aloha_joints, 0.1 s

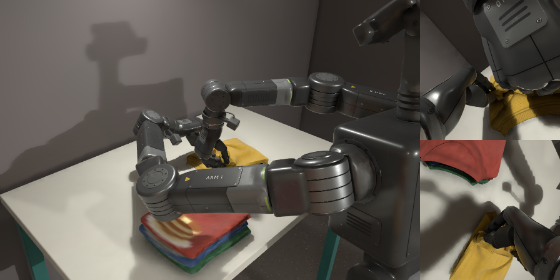R joints 102 -22 -90 51 90 -89 -14, 464 172 44, 0 -59 -81, 9 81 -58, 1, tips 14 34 125, 20 49 125, 3 51 126, -13 47 122, -28 49 109. L joints 74 42 -60 68 132 -70 -74, 581 159 44, 0 -50 -87, -9 86 -50, 1, tips 14 -36 125, 21 -53 126, 3 -51 126, -12 -47 122, -28 -49 109. Torso joints 178. Base. Camera -300 686 629, 75 -46 -48, -51 -86 3
[1.299, 0.737, -1.043, 1.182, 2.300, -1.230, -1.290, 0.01, 0.014, -0.036, 0.125, 0.021, -0.053, 0.126, 0.003, -0.051, 0.126, -0.012, -0.047, 0.122, -0.028, -0.049, 0.109, 1.787, -0.378, -1.575, 0.884, 1.569, -1.546, -0.240, 0.01, 0.014, 0.034, 0.125, 0.020, 0.049, 0.125, 0.003, 0.051, 0.126, -0.013, 0.047, 0.122, -0.028, 0.049, 0.109, 0.178, 0.000, 0.000, 0.000]

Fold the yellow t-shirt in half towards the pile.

[1.299, 0.737, -1.043, 1.182, 2.300, -1.229, -1.290, 0.00, 0.017, -0.054, 0.119, 0.020, -0.041, 0.121, 0.004, -0.046, 0.123, -0.012, -0.047, 0.122, -0.028, -0.049, 0.109, 1.787, -0.371, -1.575, 0.898, 1.568, -1.546, -0.234, 0.00, 0.016, 0.054, 0.119, 0.020, 0.039, 0.121, 0.004, 0.046, 0.123, -0.013, 0.048, 0.122, -0.027, 0.049, 0.109, 0.178, 0.000, 0.000, 0.000]
